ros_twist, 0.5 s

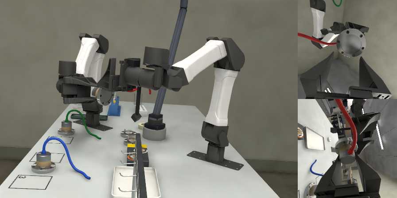R 328 -37 224, 35 94 4, -5 -2 100, 41. L 331 9 260, -9 -100 2, 100 -9 1, 75. Camera 1120 664 424, -83 -52 -19, -54 84 8

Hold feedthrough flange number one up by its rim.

right_twist: {linear: {x: 0.000, y: 0.000, z: 0.000}, angular: {x: 0.00, y: 0.00, z: 0.00}}
right_gripper: {position: 0.031}
left_twist: {linear: {x: 0.001, y: -0.030, z: -0.073}, angular: {x: 0.03, y: 0.07, z: 0.03}}
left_gripper: {position: 0.075}
